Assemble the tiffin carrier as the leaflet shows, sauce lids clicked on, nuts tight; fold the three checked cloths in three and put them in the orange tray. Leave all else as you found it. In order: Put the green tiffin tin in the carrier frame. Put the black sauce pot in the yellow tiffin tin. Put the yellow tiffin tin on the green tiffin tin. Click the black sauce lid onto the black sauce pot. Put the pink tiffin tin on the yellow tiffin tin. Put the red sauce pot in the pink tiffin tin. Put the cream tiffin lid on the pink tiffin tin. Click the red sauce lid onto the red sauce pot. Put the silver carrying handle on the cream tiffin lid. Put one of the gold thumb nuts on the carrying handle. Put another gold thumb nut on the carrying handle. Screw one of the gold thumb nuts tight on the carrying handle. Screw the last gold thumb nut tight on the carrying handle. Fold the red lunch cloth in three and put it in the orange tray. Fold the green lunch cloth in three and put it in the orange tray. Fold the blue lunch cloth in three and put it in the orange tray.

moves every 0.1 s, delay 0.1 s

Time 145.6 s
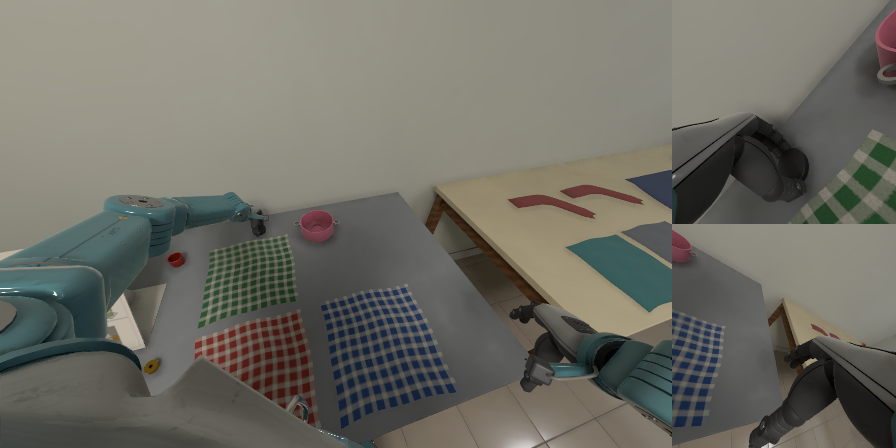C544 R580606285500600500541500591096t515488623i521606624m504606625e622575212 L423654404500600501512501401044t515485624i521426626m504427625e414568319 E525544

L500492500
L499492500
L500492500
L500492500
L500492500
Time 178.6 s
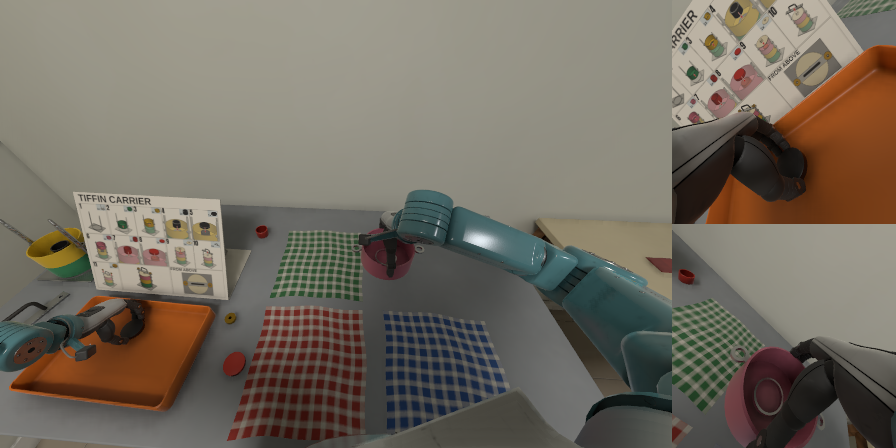C544 R533604338500600500503500600096t516476617i521610621m504609624e601578299 L368651306500600500507500400046t515484624i521423626m504423625e374555228 E485544

L500498500
Rt496516505m503484502
hold
hold
R499500499 L500494499
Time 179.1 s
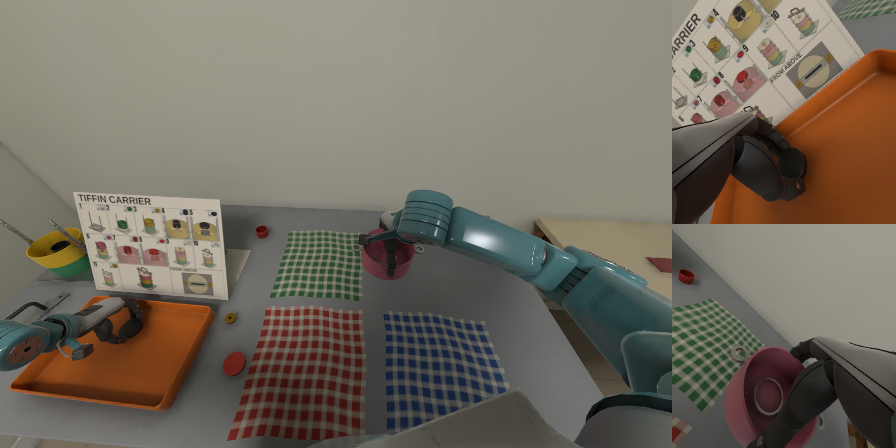C544 R533604338500600500503500600096t515476617i521610621m505609624e601578299 L368649306500600500507500400045t515484624i521423626m504423625e374554227 E485544

R499500498 L500487498
R499499496 L502478498
R499499494 L506472499500500499500
R499500493 L516471501
R498500493 L526473505500501500500
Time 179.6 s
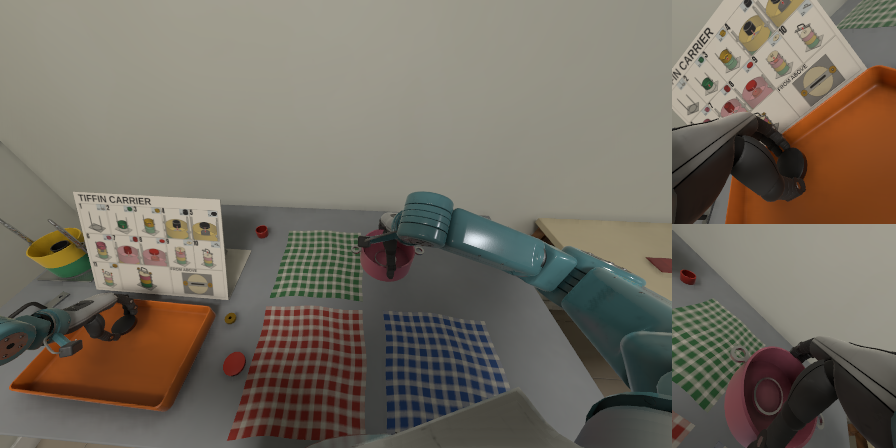C544 R532604336500600500503500600096t515476617i521610621m505609624e601578299 L369641305500600500507500400045t515484624i521423626m504423625e373551223 E485544

R498500493 L533474507
R498500493 L534475509500501500500
R499500492 L535476509
R498500492t498515505i498478505m501483502 L535477508500502499500e500492507
R498500493 L535476508
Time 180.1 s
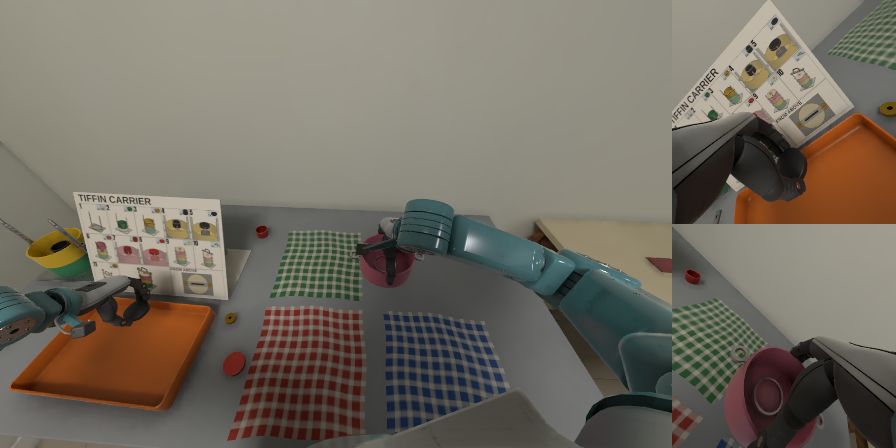C544 R532605332500600500503500600096t515476617i521610621m505609624e600580299 L387626309500600500506500400045t515484624i521423626m504423625e372547222 E485544

R498500493 L534476509
R499500492 L535477509499501500500
R498500492 L535477509
R498500493 L535476508500502500500
R498500493 L534476508
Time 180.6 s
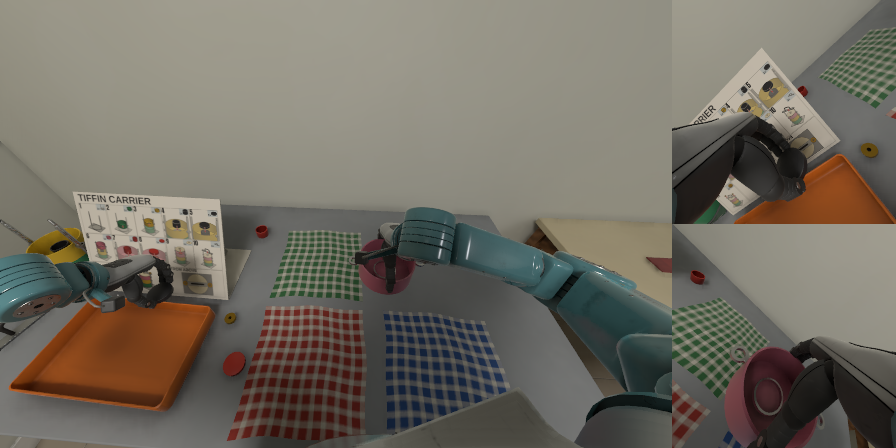C544 R531605328500600500503500600096t515476617i522610621m504609625e599580299 L404615314500600500504500400045t515484624i521423626m504423625e373545227 E485544

R499499493 L531479507500501499500
R499499494 L527482507
R499500496 L520486505
R499500497 L514490504500501500500
L507495502
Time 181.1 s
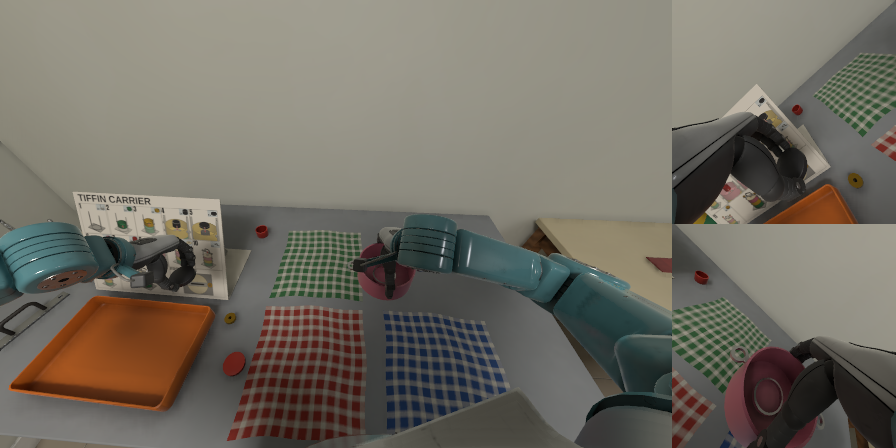C544 R530605325500600500503500600096t515476617i522610621m504609625e598582299 L419603318500600500502500400045t515484624i521423626m504423625e375542237 E485544

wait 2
Rt499515505
hold
B500501500
B502505500
B504511500
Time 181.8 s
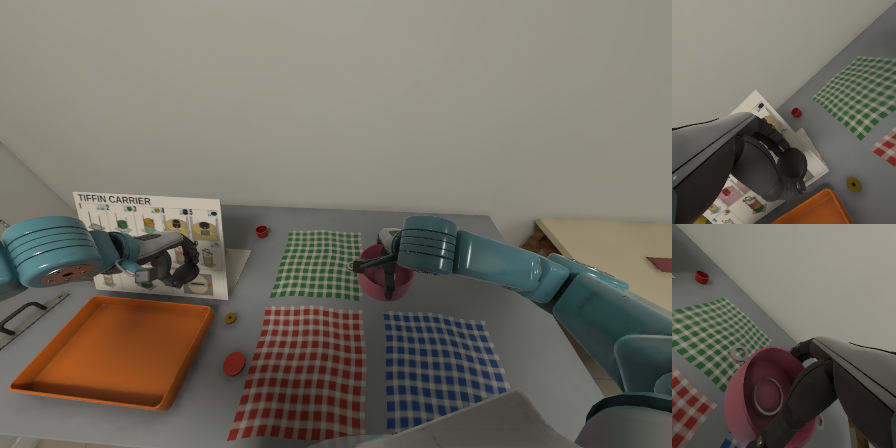C544 R530605325500600500503500600096t516476617i522610621m504609625e598582299 L420603318500600500501500400045t515484624i521423626m504423625e375542237 E485544

L499501500 B505518499
B507524499
B508529499
B510534499
R499500500 B512539499
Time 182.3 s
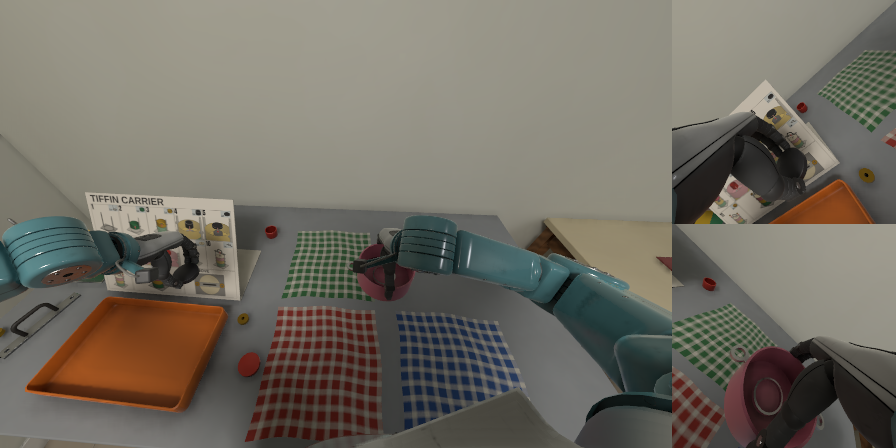C544 R528604323500600500505500600096t516476617i522610621m504609625e595581295 L418602319500600500499500400045t515484624i521423626m504423625e371541239 E485544

B513544499
B514548498
B516552498
B517556498
B518559498
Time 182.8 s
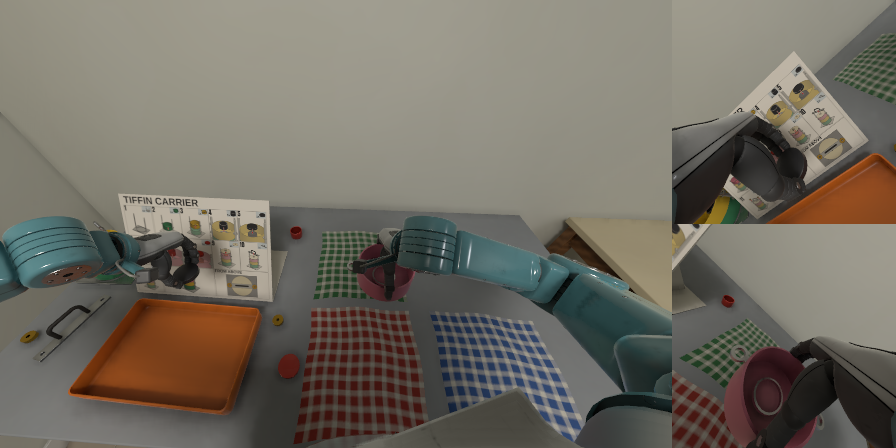C544 R521605325500600500505500600096t516476617i522610621m504609625e585582298 L411603321500600500499500400045t515484624i521423626m504423625e361542241 E485544

B518562498
B519564499
B520566498
B520568498
B520569498
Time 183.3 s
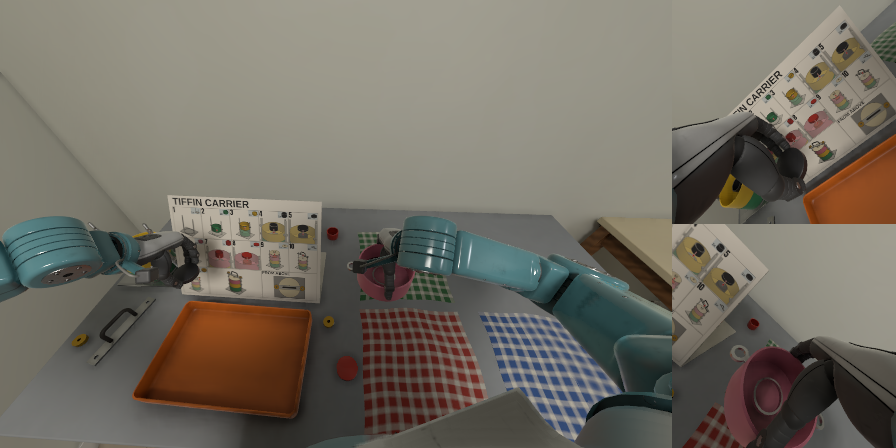C544 R516601322500600500506500600096t516476617i522610621m504609625e580578294 L407599318501600500498500400045t515484624i521423626m504423625e355538238 E485544

B521569498
B521568498
B520568498
B520567498
B520565498
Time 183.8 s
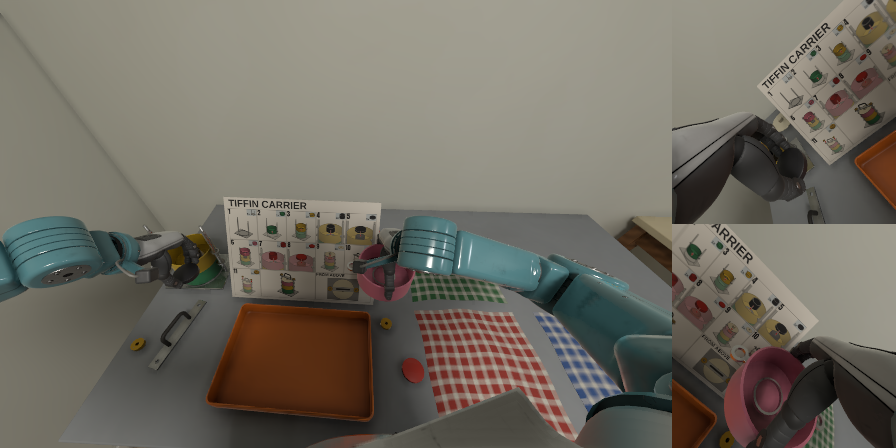C544 R521607325500600500505500600096t516476617i522610621m504609625e584584298 L411605321501600500499500400045t515484624i521423626m504423625e360544241 E485544

B519563498
B518561498
B517558498
B516554498
B515550498
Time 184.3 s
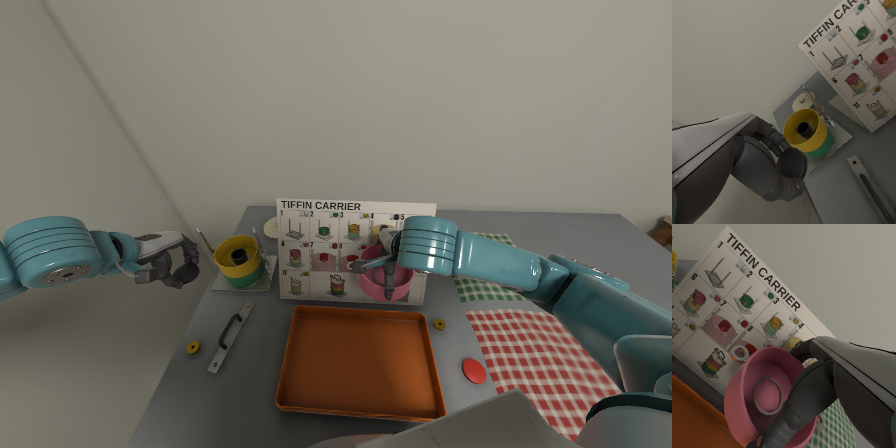C544 R525608324500600500504500600096t516476617i522610621m504609625e593585297 L415606319501600500500500400045t515484624i521423626m504423625e370545238 E485544

Rt497516505i498477505m501484501 B514546499
B512542499
B511537499
B510531499
B508525499
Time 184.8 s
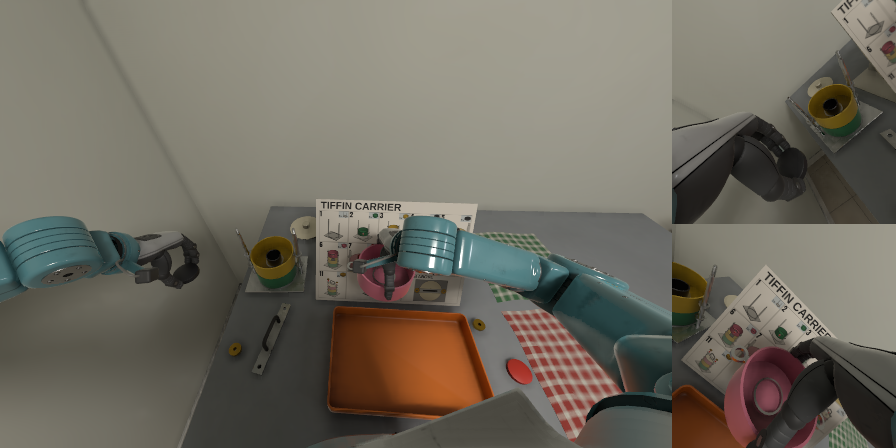C544 R526611325501600500506500600096t516476617i522610621m504609625e594588297 L417609321501600500498500400045t515484624i521423626m504423625e369548242 E485544

B506520499
B504515499
B502509500
hold
hold
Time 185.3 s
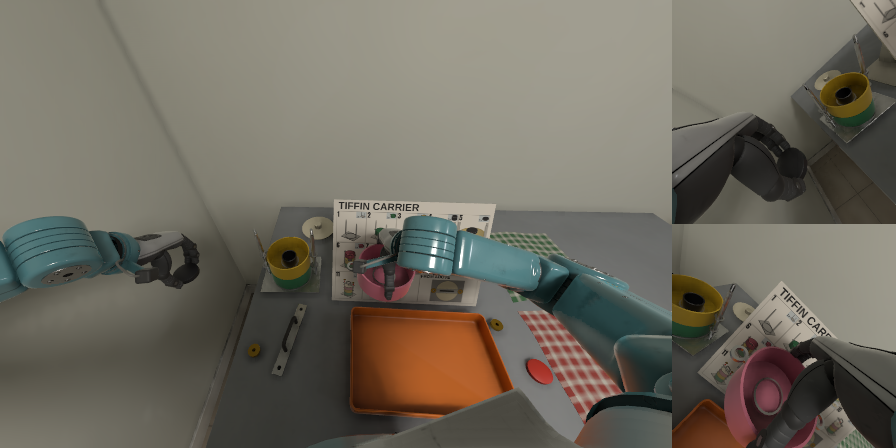C544 R527604325501600500506500600096t516476617i522610621m504609625e594581297 L417603322501600500498500400045t515484624i521423626m504423625e369542242 E485544

hold
hold
hold
hold
hold
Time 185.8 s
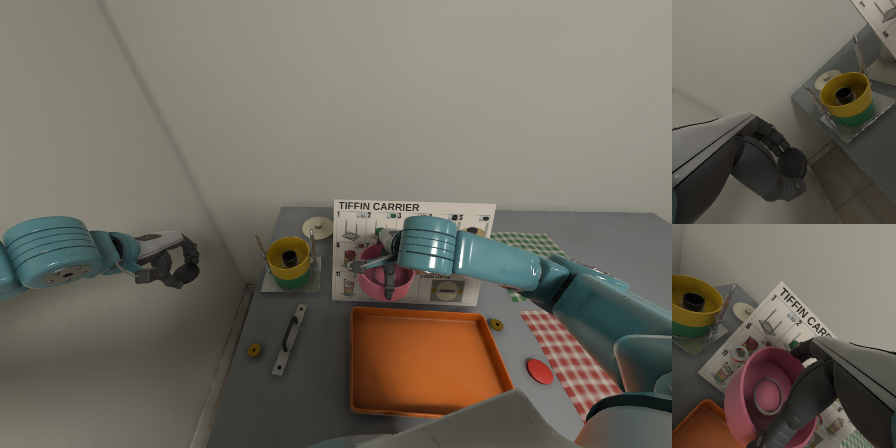C544 R527604325500600500506500600096t516476617i522610621m504609625e594581297 L417602322501600500498500400045t515484624i521423626m504423625e369542242 E485544

Rt496514504i498478505m502487501
Rt497511504i498482505m502489501
Rt497509503i499484505m501490501
Rt497508502i499486504
Rt498507502i499486504m501490501
Rt498505501i498487504m501490501
Rm501490501
Ri498488504 L503500501
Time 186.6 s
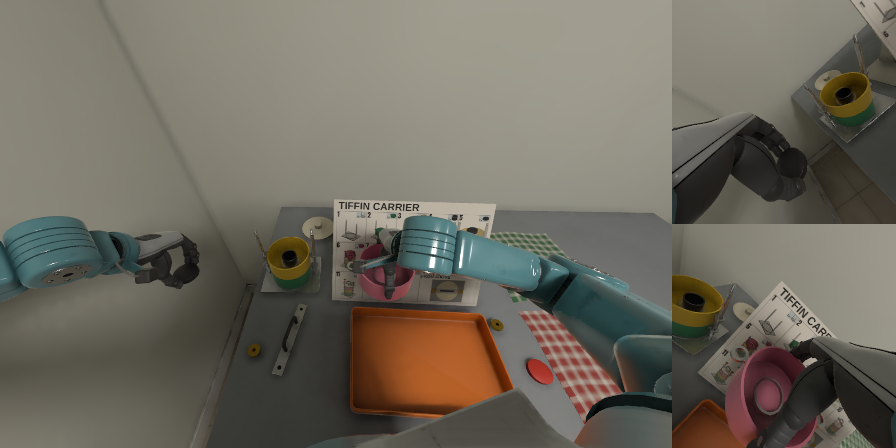C544 R527604325500600500506500600096t516478617i522612620m504610624e594581297 L417602322501600500498500400045t515484624i521423626m504423625e369542242 E485544

Rt498503501m501490501 L508500503
L516501505
L524502508
Rm501491501 L530502510
L535502511
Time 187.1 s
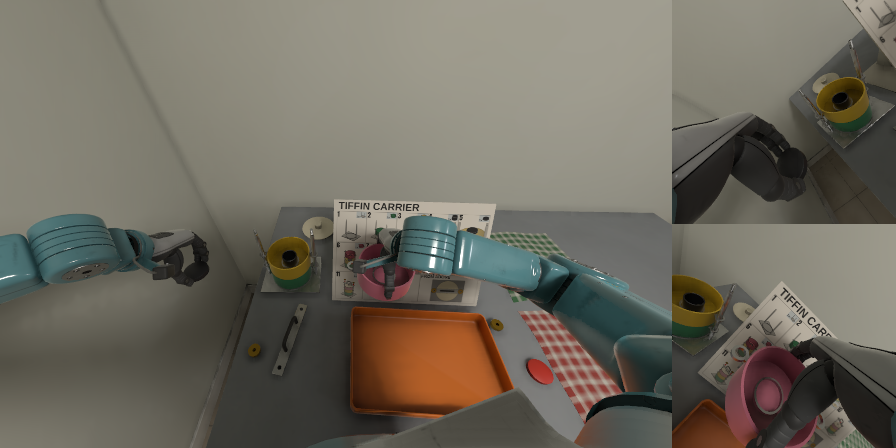C544 R527604325500600500506500600096t516478617i522612620m504610624e594581297 L424603324501600500498500400045t515484624i521423626m504423625e372542248 E485544

Rt497503500 L538502512e520502533
Ri499488504 L539503513e523501534
L539503513
L539503513500499500500
L537504516
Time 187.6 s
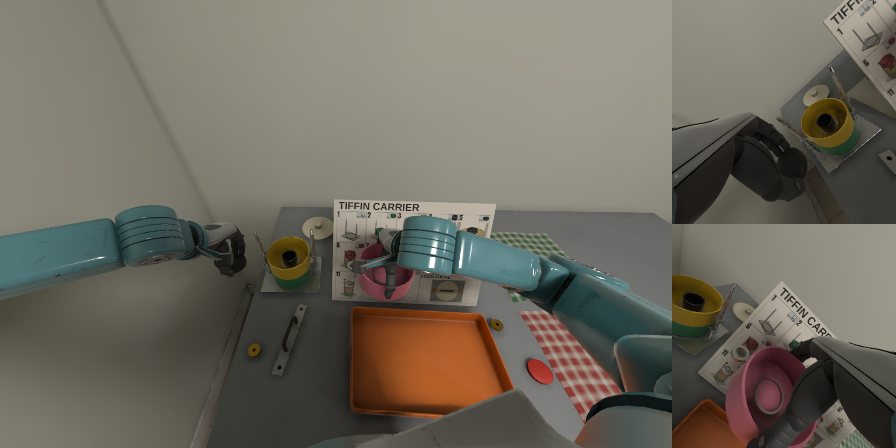C544 R527604325500600500506500600096t516478617i522613620m504611624e594581297 L443604330500600500498500400045t515484624i521423626m504423625e382544265 E485544

L534506520501500501500
L529508525502500501500
L523511530e529506521
L518514533502500500500e528506518
L515516534
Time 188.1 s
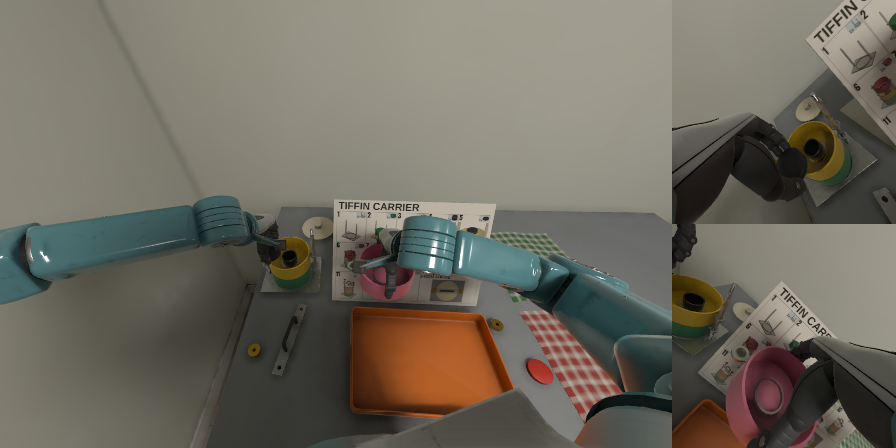C544 R527604325500600500506500600096t515478617i522613620m504611624e594581297 L461609344499600501499501400045t515484624i521423626m504423625e401548280 E485544

L511519529502500500500
L506524520
L502524511
L501520506
L500512503
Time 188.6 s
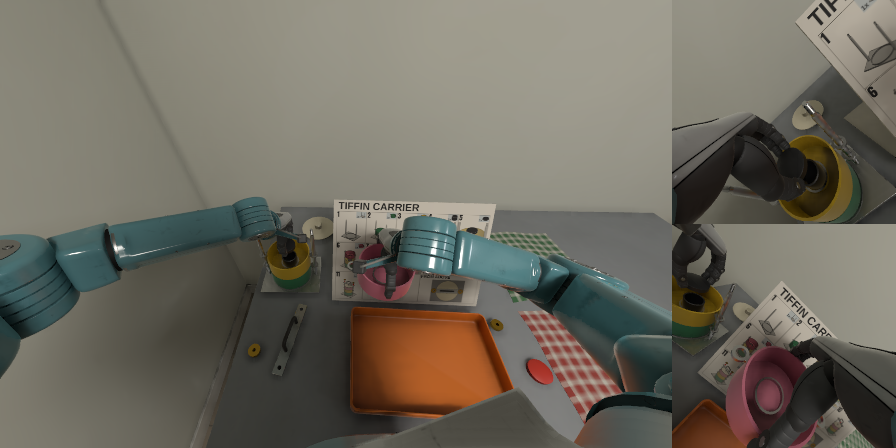C544 R527605325500600500506500600096t515478617i522613620m504611624e594581297 L465619355499600502499502400045t515484624i521423626m504423625e410554284 E485544

L500505501
hold
hold
L500502500
L499504500
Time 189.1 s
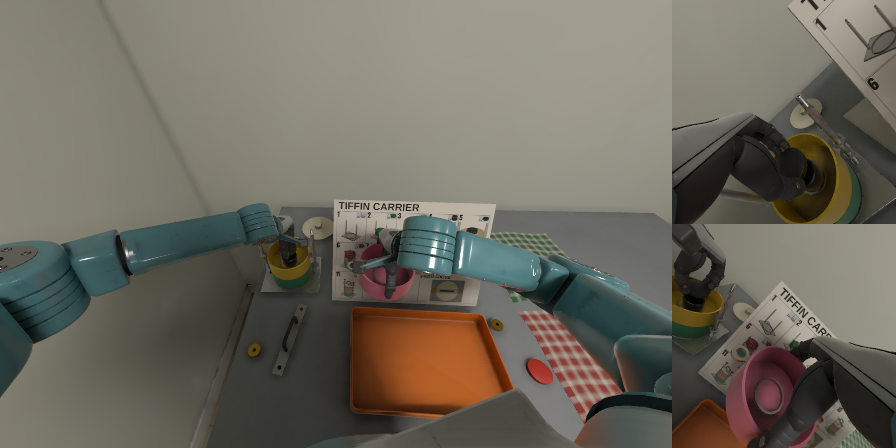C544 R527604325500600500506500600096t515478617i522613620m504611624e594581297 L465622356499600503499503400045t515484624i521423626m504423625e411556284 E485544

L499507499
Rt499502501 L499509499
L500509500
L500509500
L500507500
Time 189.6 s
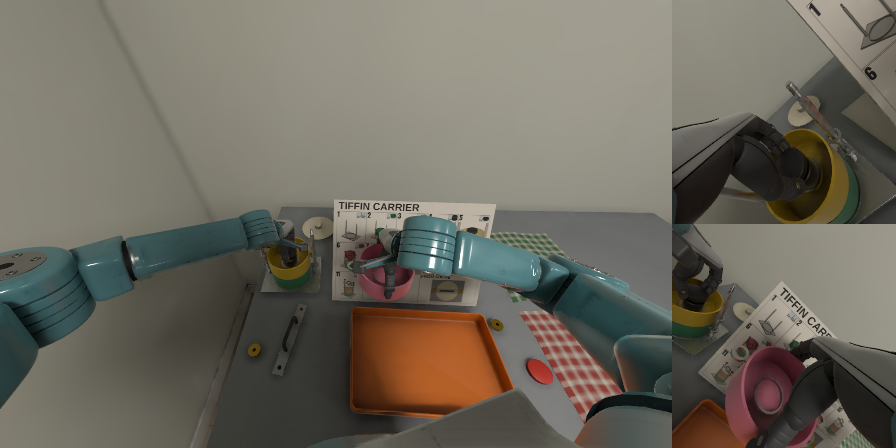C544 R527604325500600500506500600096t516478617i522613620m504611624e594581297 L465627356499600503499503400045t515484624i521423626m504423625e412559283 E485544

L500505500
hold
L500501500
Le501496502
hold
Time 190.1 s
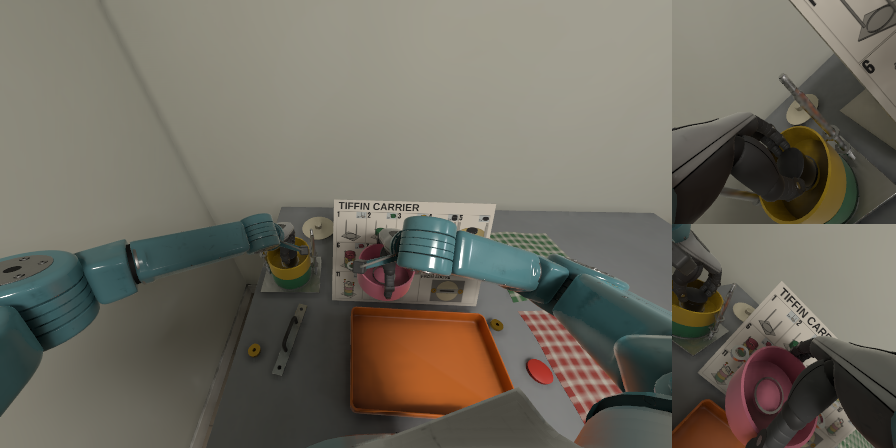C544 R527604325500600500506500600096t516478617i522613620m504611624e594581297 L465628355499600503499503400045t515484624i521423626m504423625e412560283 E485544

hold
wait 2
Rt497502500
L500501500
hold
L500502500
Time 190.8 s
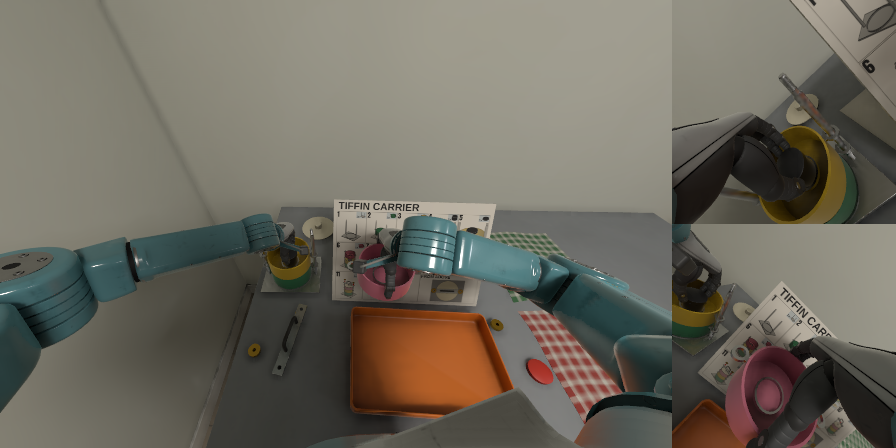C544 R527604325500600500506500600096t516478617i522613620m504611624e594581297 L465628356499600503499503400045t515484624i521423626m504423625e412559283 E485544

hold
L500502500
hold
L500502500
hold
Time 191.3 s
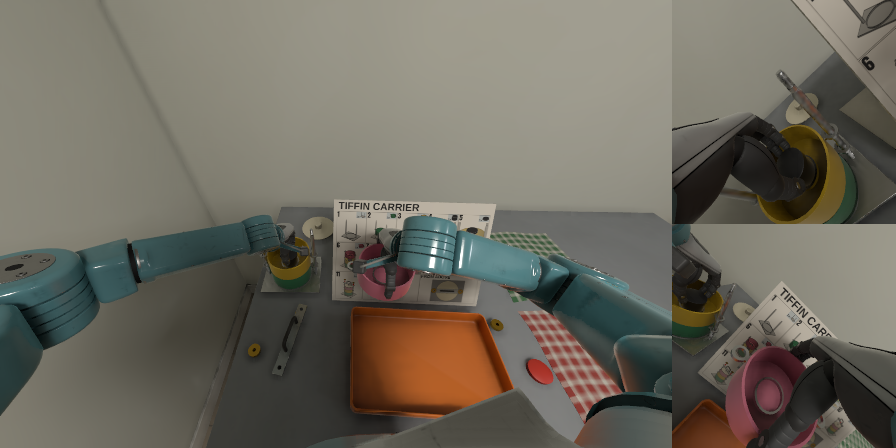C544 R527604325500600500506500600096t516478617i522613620m504611624e594581297 L465629356499600503499503400045t515484624i521423626m504423625e412559283 E485544

L500501500
L500501500
L500502500
L500502500
hold
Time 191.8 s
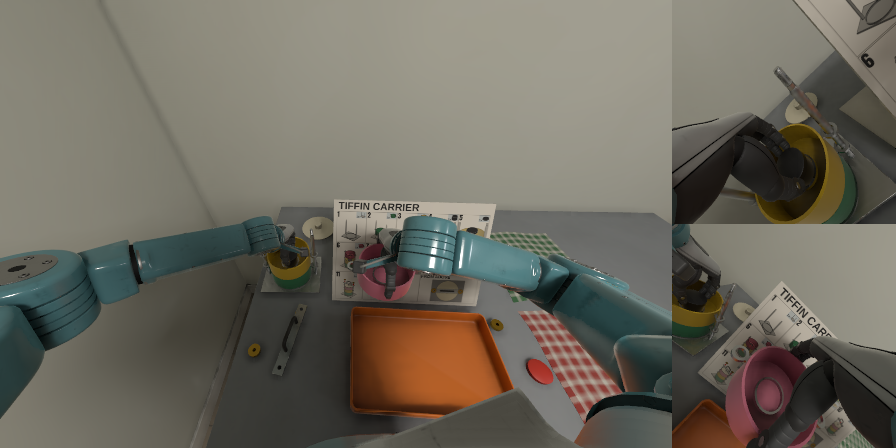C544 R527604325500600500506500600096t516478617i522613620m504611624e594581297 L465630356499600503499503400045t515484624i521423626m504423625e412560283 E485544

L500501500
L500502500
L500502500
L500502500
L500500500
hold
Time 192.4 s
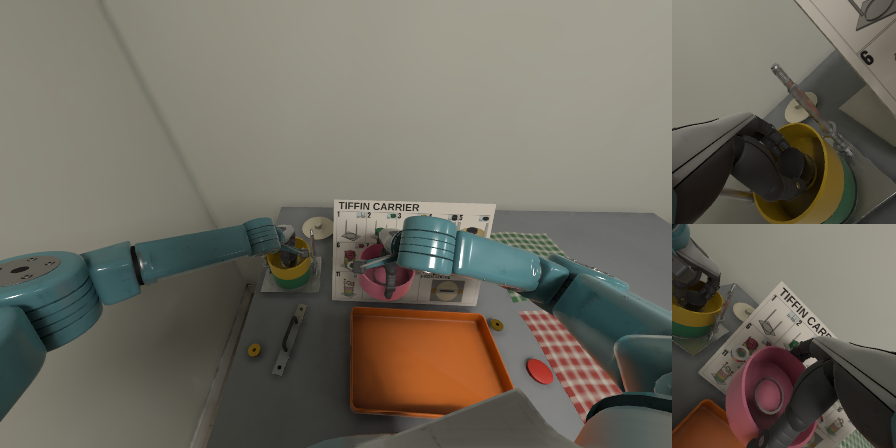C544 R527604325500600500506500600096t516478617i522613620m504611624e594581297 L465631356499600503499503400045t515483624i521423626m504423625e413561283 E485544

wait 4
Lt501491499i500506499m500504499
Lt501482497i500512498m500507498
L500501500t502472494i499518496m500510497
Lt502471493i499518496
Lt502470492i499519495m501511497
L500502500
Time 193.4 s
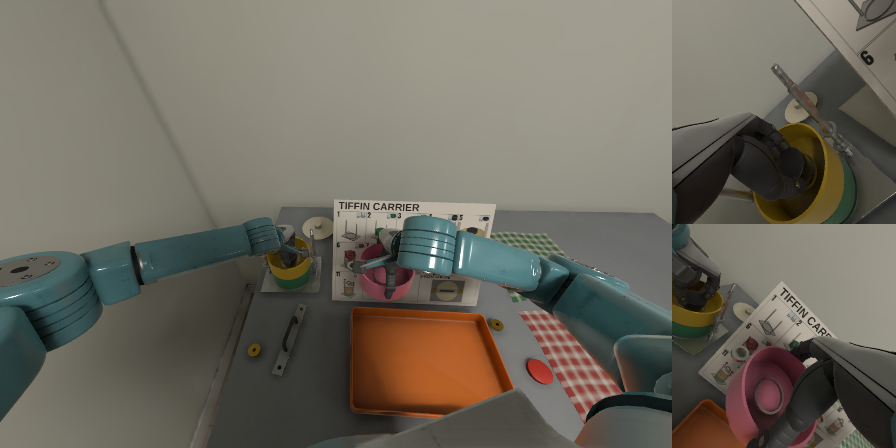C544 R527604325500600500506500600096t516478617i522613620m504611624e594581297 L465631356499600503499503400043t515482624i521425625m504424625e413561283 E485544

hold
L500502500
L500503500
hold
L500504500
hold
L500505500
hold
L499505499
L499505499
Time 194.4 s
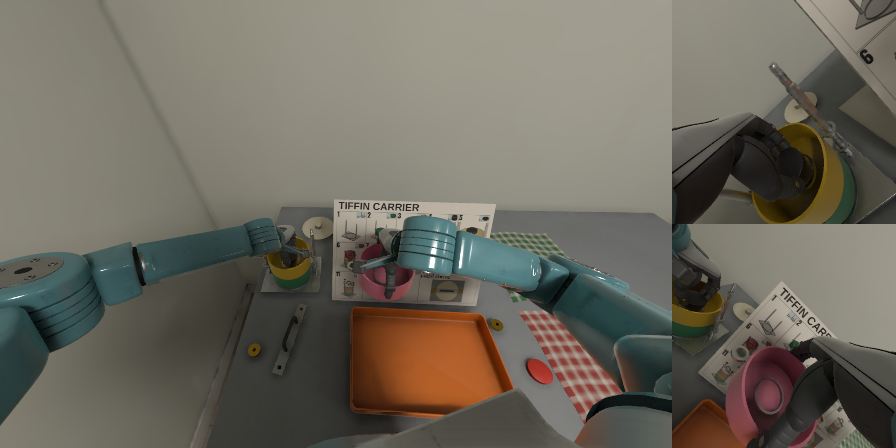C544 R527604325500600500506500600096t516478617i522613620m504611624e594581297 L465631356499600503499503400043t515482624i521425625m504425625e413561283 E485544

L500506499
L500506500
L499506500
L499507499
hold
L499508499
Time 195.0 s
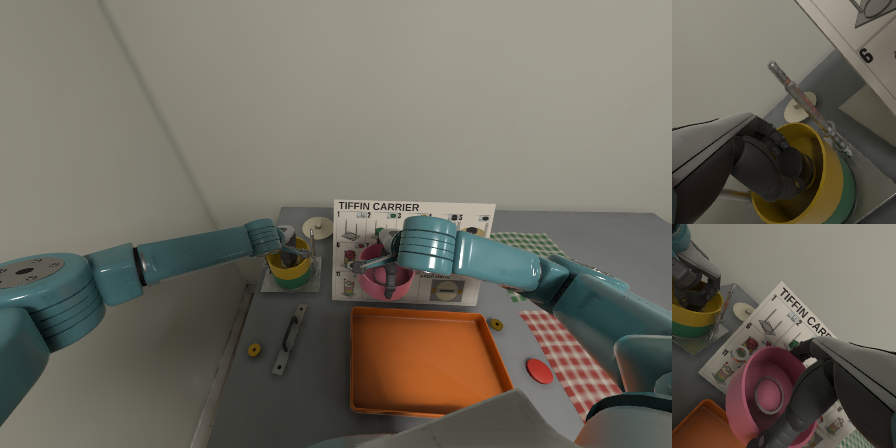C544 R527604325500600500506500600096t516478617i522613620m504611624e594581297 L465632356499600503499503400042t514482624i521425625m504425624e413561283 E485544

hold
Lt504471492i499518496
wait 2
L499508499t504469492i499519496m501511498
L499509499t503468491m501511497
hold
